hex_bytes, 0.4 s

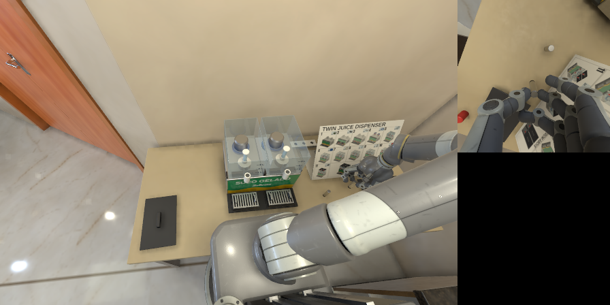R 590 788 382, -3 100 4, -57 -5 82, 11, tips 0 -17 176, 30 31 178, 0 17 177, -30 -16 152. Base. Camera 921, 0 82 57, 100 0 0

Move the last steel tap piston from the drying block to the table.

81C7A79A7800800800FFF800800800800800800800800800800800800800800800
